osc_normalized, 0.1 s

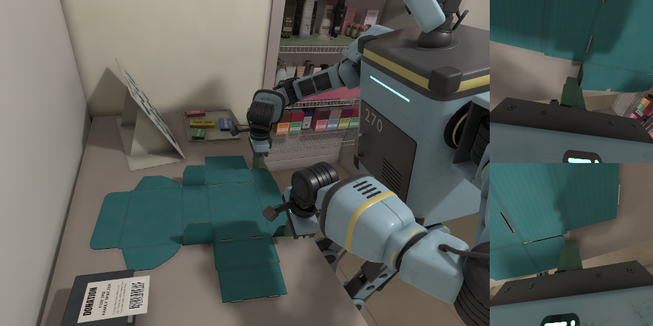R 400 -195 872, -1 -3 -100, 3 -100 3, 0. L 388 163 918, 2 -26 -97, 4 -97 26, 0. Base. Camera 619 628 1459, -17 -81 -56, -98 16 7

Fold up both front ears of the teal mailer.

[0.000, 0.000, 0.000, 0.000, 0.000, 0.000, 1.00, 0.003, -0.091, -0.035, 0.036, -0.001, -0.003, 1.00, 0.000, 0.000, 0.000]
